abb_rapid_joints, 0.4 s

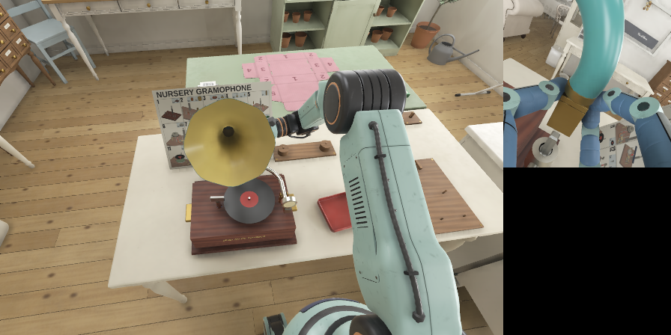R joints 4 56 82 78 98 -55, 521 204 244, -17 98 -1, 98 17 -1, 13, tips 0 -27 145, 3 7 142, -6 8 143. Torso joints 304. Base. Head -8 54. Camera 43 200 759, 58 -8 -81, -14 -99 0
MoveAbsJ [4.2,56.4,82.1,78.3,98.2,-54.7], vmax, fine, tool0;
g_MoveTo 12.9;
Set_thumb [0.0,-26.6,145.4];
Set_index [2.7,6.9,141.8];
Set_middle [-5.6,7.5,142.6];
Set_torso [304.0];
Set_base [0.0,0.0,0.0];
Set_head [-8.1,54.0];

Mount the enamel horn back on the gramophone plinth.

MoveAbsJ [4.1,57.0,82.2,78.6,96.9,-53.3], vmax, fine, tool0;
g_MoveTo 38.0;
Set_thumb [0.0,13.0,119.6];
Set_index [-30.0,-17.8,101.4];
Set_middle [29.0,-16.6,102.3];
Set_head [-8.3,54.0];
